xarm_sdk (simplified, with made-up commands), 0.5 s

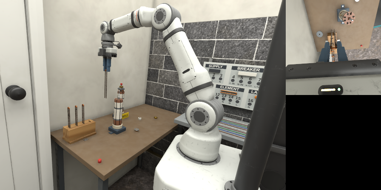R 629 -125 380, -1 1 -100, -99 17 1, 17. Base. Camera 42 585 450, 42 -88 -23, -89 -45 9
arm.set_servo_cartesian([629.0, -124.9, 379.6, 179.5, 0.4, -99.8])
arm.set_gripper_position(130)
base.move(0.0, 0.0, 0.0)

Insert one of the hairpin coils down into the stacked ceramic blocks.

arm.set_servo_cartesian([610.5, -175.6, 401.1, 179.5, 0.1, -99.9])
arm.set_gripper_position(85)
base.move(0.1, 0.0, 0.0)
